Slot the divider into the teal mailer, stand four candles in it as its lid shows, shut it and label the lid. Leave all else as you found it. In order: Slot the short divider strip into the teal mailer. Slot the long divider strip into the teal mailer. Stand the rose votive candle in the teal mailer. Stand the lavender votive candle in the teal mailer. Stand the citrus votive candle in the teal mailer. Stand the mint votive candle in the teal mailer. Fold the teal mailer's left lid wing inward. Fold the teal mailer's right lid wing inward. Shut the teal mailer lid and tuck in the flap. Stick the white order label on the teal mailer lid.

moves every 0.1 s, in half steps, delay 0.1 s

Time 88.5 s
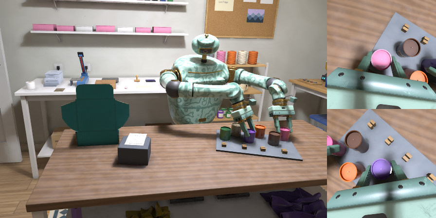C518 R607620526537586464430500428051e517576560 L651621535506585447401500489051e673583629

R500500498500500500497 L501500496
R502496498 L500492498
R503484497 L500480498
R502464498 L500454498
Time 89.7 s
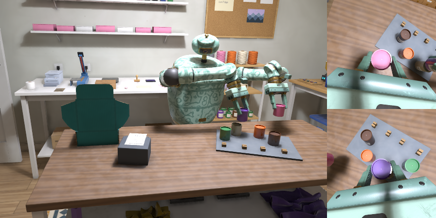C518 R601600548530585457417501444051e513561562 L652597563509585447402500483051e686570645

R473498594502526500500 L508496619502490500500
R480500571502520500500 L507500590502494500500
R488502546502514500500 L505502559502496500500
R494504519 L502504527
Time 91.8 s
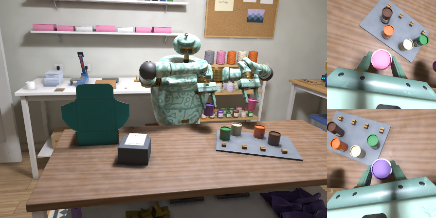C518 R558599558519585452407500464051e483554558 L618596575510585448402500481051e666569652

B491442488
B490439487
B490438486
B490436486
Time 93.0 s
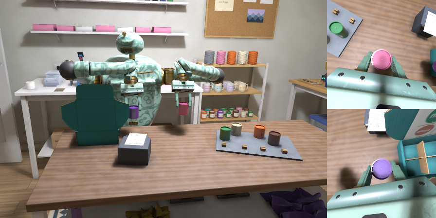C518 R462599541513585450403500476051e388554551 L524596551504585447400500493051e581569621

B492447488
B492451489
B493455490
B494460491
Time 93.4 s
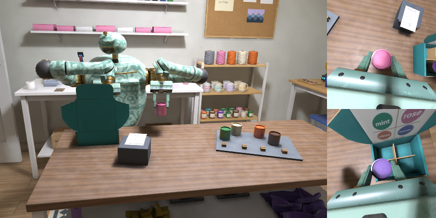C518 R435599539511585449402501479051e361554551 L497596546502585447400500497051e556569614

B495464492
B495470494
B496474495
B497480496
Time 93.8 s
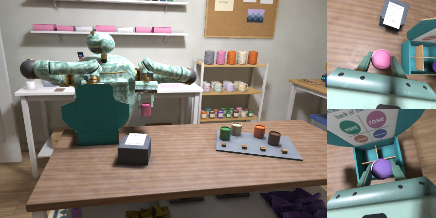C518 R417599537510585449402501482051e342554551 L479596544501585447400500499051e538569610

B498486497
B499493498
hold
hold
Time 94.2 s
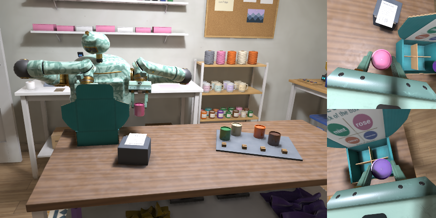C518 R411599537510585449402501482051e334554551 L473596543500585447400500500051e531569608

hold
hold
R505516495
R510532492
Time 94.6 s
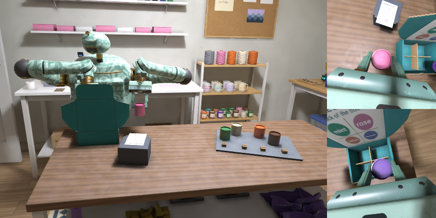C518 R411599537510585449402500482051e334554551 L473596543500585447400500500051e531569608

R510552490
R508568492
R507572495
R502566498 L500502498
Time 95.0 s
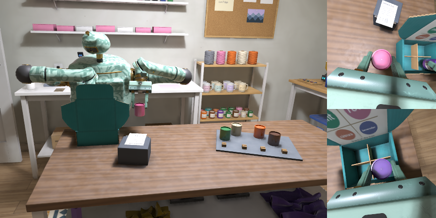C518 R413611536509585449402500482051e337560550 L473596543500585447400500500051e531569608

R500554500
R500542498
R500528498
R500516498
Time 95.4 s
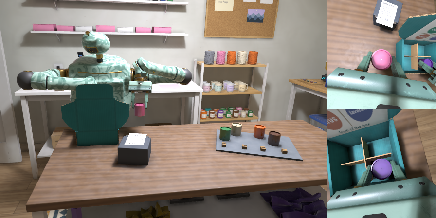C518 R413621536510585449402500482051e337567548 L473596543500585447400500500051e531569608

R500510498
hold
hold
R501504496500500500500
hold
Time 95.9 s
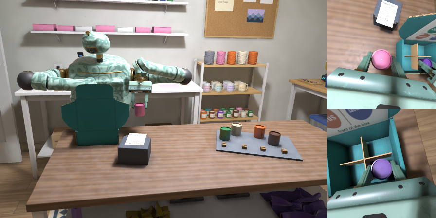C518 R414621536509585448402500482051e338567548 L473596543500585447400500500051e531569608

hold
hold
R500502498
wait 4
R500504498500500500504
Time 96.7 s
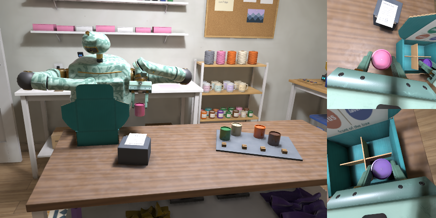C518 R414621535509585448402500482051e338567548 L473596543500585447400500500051e531569608

hold
hold
hold
R500500498
R500496498502500500500
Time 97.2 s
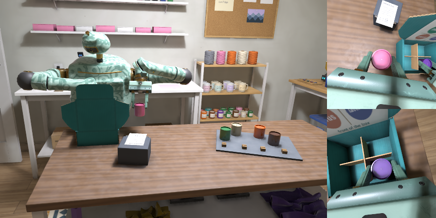C518 R414621536509585448402500482055e338567548 L473596543500585447400500500051e531569608

R500478500 L492502498
R497452503 L478502497500498500500
R485432501500498498500 L453504498500494500500
R464424494502494500500 L429506498500490500500
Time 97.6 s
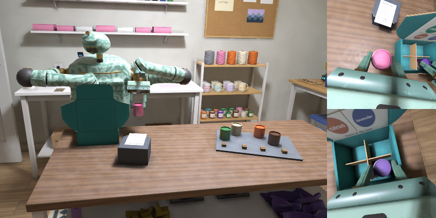C518 R413614536509585449402500482055e337564549 L470596543501585447400500498051e530569607

R437430480502490500500 L409508496500488500500
R411440466502486500500 L398512496502488500500
R395454458504484501512 L396512497502488500500
R391468457503484503500 L400514498500490500500
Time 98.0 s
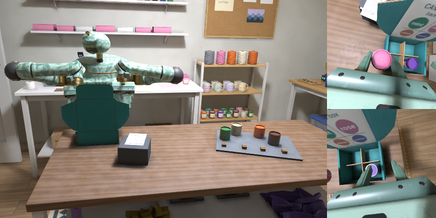C518 R398599532514586451404500474055e321557554 L450598543506585448401500490051e518565592

R408480463502486502500 L418512498500492500500
R435488471502490500500 L443510498500494502500
R463494482 L467506499500496502500e468478487
R486500491
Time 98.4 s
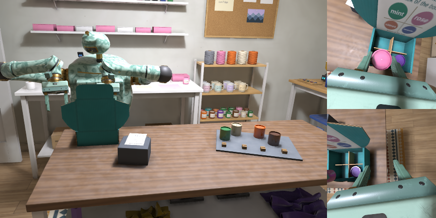C518 R380594525518587454406501465067e301560563 L435600543509585448401500483051e502562581

R499502496500500502500 L498502498
hold
hold
L493504486
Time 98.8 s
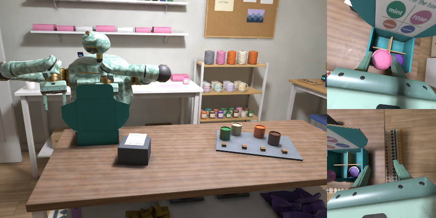C518 R379594524517587454406500465067e300560564 L434600543509585448401500483051e500560580

L483504474
L470504452
L457506435e451478483
L451508426
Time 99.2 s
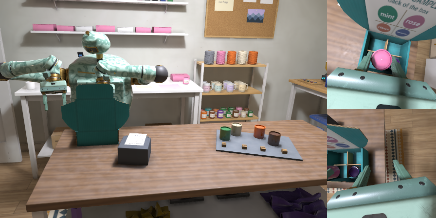C518 R379594524517587454406500465067e300560564 L429600536509585448401500483051e496561578

L449508425
L456520433
L467536447
L481552467e479508493
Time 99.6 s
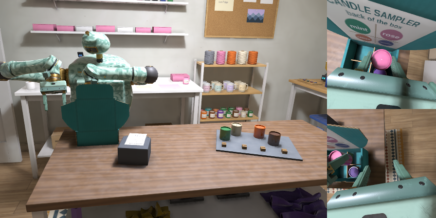C518 R379594524517587454406500465067e300560564 L419604521509585448401500483051e483561573

L490562481e491510496
L496562491e500514498
L499558496e502512498
L500546498e502500500
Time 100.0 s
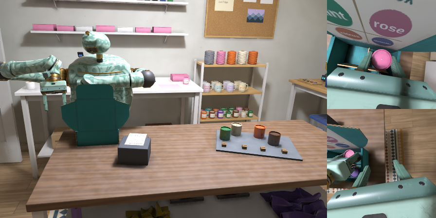C518 R379594524517587454406500465067e300560564 L417616518509585448401500483051e480566571

L500534498e502496500
L500524498
L500516498502500500500
L500508498
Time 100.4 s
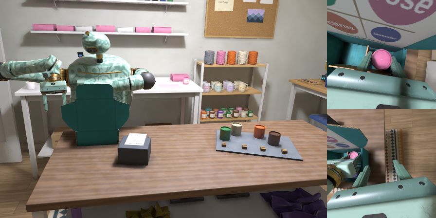C518 R379594524517587454406500465067e300560564 L417622518509585448401500483051e480569571

hold
hold
L501504496500500500500
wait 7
L500504498500500500504
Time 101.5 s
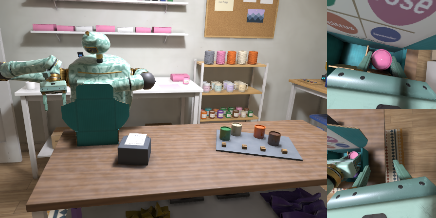C518 R379594524517587454406500465067e300560564 L417622518509585448401500483051e480569571

hold
hold
L498498498
L500488498502500500500
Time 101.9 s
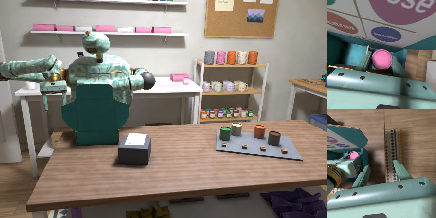C518 R379594524517587454406500465067e300560564 L417622518509585448401500483055e480569571

L500468500
L503450505
L513438513500502500500
L533434520500504500500
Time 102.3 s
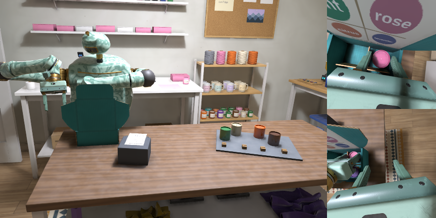C518 R379594524517587454406500465067e300560564 L418615519509585448401500483055e480564572

L559442528502506500500
L582454535504506501512
L600462539502508500500
L608470541502510498500
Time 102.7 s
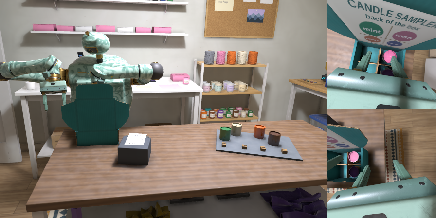C518 R379594524517587454406500465067e300560564 L429602525507585448401500487063e493557578

L610476541504510499500
L608482541504508499500
L604486540502508498500
L593490535502508500500
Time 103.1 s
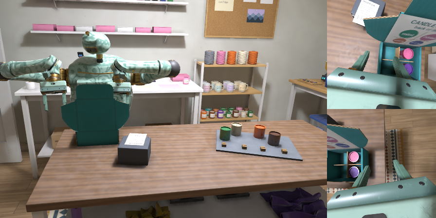C518 R379594524517587454406500465067e300560564 L452596535503586449400500494067e515556592

L570496526504506501500
L546500514
L521502505
hold
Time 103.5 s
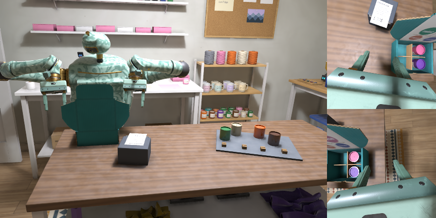C518 R379594525517587454406500465067e300560564 L468594541500587450400500499067e527558605

hold
hold
B500502501
L501504496500502500500 B501508502
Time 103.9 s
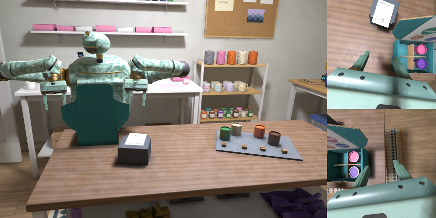C518 R379594524517587454406500465067e300560564 L468594541501587451400500499067e528558606

B501516504
R505502497500500500500 B501524506
R504502499 B502531508
L502502498 B503538510
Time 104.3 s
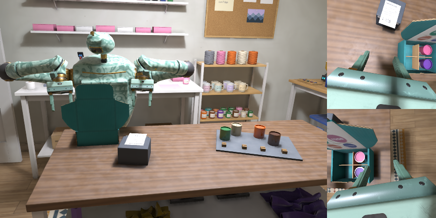C518 R389594525518587454407500463067e307560563 L478594543501587450400500498067e535558608

B503544512
B503550514
R502502498 B503555515
B504559516
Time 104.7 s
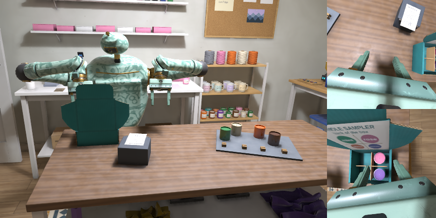C518 R414594527520587455408500460067e329560562 L502594549503587451400500494067e555558615

B504564517
B504566518
B504568519
B504568519
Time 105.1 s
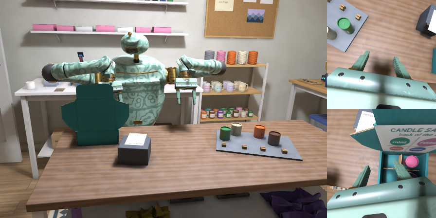C518 R449594532522587456411500455067e362560563 L536594558505587451401500489067e584558627

B504569518
B504568518
B503565518
B503562517
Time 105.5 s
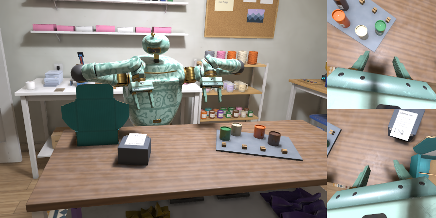C518 R486594539524587457413500450067e397560565 L572594570508587451401500483067e616558641

B504559516
B504554515
B503549513
B502543511
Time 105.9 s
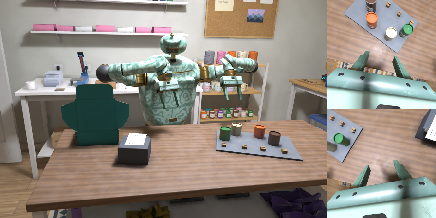C518 R516594546526587459416500446067e427560568 L601594581510587452402500479067e642558656

B502537510
B502529508
B502522506
B501514504
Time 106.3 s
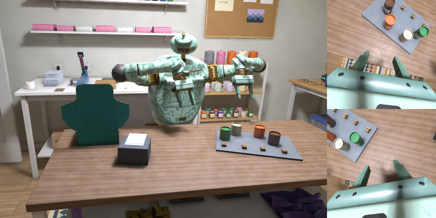C518 R534594552527587459417500444067e447560571 L618594589512587452403500476067e658558665

B500507502
hold
hold
hold
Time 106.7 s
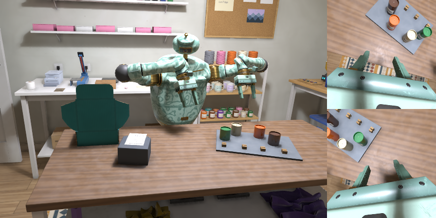C518 R537594553528587459417500443067e451560572 L620594590512587452403500476067e662558668

hold
hold
hold
R517506489500498500500 L503506478500502500500
R539508480500494500500 L505508452
